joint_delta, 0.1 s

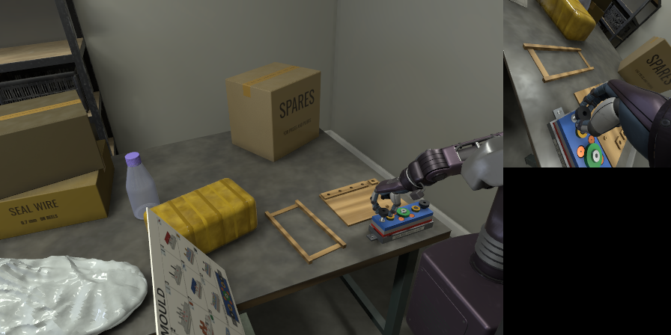R joints 123 45 -124 125 75 -41 49, 455 -73 92, 0 1 -100, 78 62 0, 20, tips 12 22 104, 21 54 105, 5 54 105, -9 36 47, -18 35 43. Torso joints 479. Base. Camera -256 405 741, 84 -14 -52, -20 -98 -7

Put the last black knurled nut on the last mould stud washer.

R493504500499498508494485t502516495i498490497m500493497r500499500l500500500
